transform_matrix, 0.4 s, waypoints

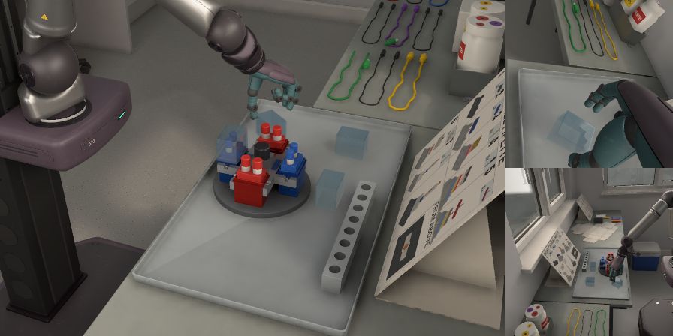R 478 170 78, 0 0 -100, 61 79 0, 68, tips 14 5 124, 23 89 126, 6 89 125, -10 40 66, -21 39 60. Base. Camera 882 -968 778, -30 76 -58, 93 36 -1
matrix: -0.795 0.607 0.001 0.478 0.607 0.795 0.003 0.170 0.001 0.003 -1.000 0.078; gripper: 0.068; thumb: 0.014 0.005 0.124; index: 0.023 0.089 0.126; middle: 0.006 0.089 0.125; ring: -0.010 0.040 0.066; little: -0.021 0.039 0.060
base: 0.000 0.000 0.000

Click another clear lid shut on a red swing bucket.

matrix: -0.800 0.600 0.000 0.478 0.600 0.800 0.002 0.171 0.001 0.001 -1.000 0.047; gripper: 0.039; thumb: 0.015 0.021 0.124; index: 0.023 0.073 0.126; middle: 0.006 0.071 0.125
